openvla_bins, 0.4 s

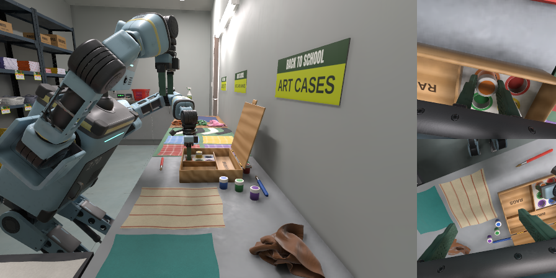R -149 -168 771, -2 97 24, 4 -24 97, 110. L -101 93 1127, -2 97 24, -6 -24 97, 34. Base. Camera 398, 2 -97 -23

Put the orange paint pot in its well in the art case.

128 128 128 128 128 128 255 128 126 127 128 128 128 106 128 128 128
